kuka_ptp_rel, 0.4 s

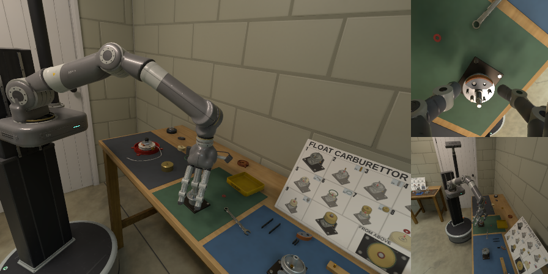R joints -20 62 -25 58 1 76 63, 774 100 942, 0 -2 -100, 6 -100 2, 59, tips 0 -42 176, 30 113 167, 0 40 178, -30 110 168. Torso joints 818. Base. Camera 1015 -539 1418, -33 87 -37, 92 38 8

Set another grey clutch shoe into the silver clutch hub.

PTP_REL {A1 -6.54, A2 -11.87, A3 1.68, A4 16.69, A5 2.81, A6 -14.02, A7 -1.61}
GRIP(59.2)
SET_index({index_x 0.0, index_y 2.2, index_z -2.0})
SET_ring({ring_x 0.0, ring_y 5.5, ring_z -5.1})
